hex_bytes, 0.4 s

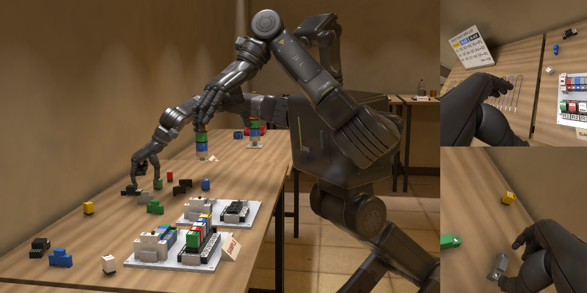R -255 427 1534, 1 100 0, -96 0 -27, 31, tips 15 15 125, 15 79 126, 7 43 74, -10 40 66, -21 39 60. L 3 164 1034, 0 100 0, 92 0 40, 96, tips 15 12 123, 21 -106 124, 4 -106 125, -13 -107 122, -28 -104 102. Base. Camera 502, -1 20 98, 100 3 0

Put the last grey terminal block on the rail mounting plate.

7D7829831800800800ADD800800800800800800800800800800800800800800800800800800800800800000800800800800800800800800800800800800800800800800800800
